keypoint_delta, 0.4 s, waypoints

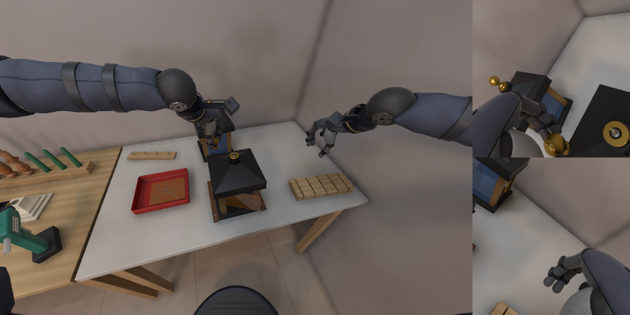R 263 348 395, 0 100 0, -26 0 97, 40, tips 15 19 125, 23 74 125, 6 74 125, -10 40 66, -22 39 60. L -70 317 393, 0 100 -1, -26 -1 -96, 21, tips 15 -28 124, 24 -64 125, 6 -64 125, -10 -43 57, -22 -41 52. Base. Head 0 45. Camera 590, 0 70 71, 100 0 0

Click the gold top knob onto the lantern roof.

R500500500501500500501499500t500500500i500500500m500500500r500500499l500500500 L557470485505499517497499486t501484496i499508498m500508497r501500499l501499499 B500500500 E500500
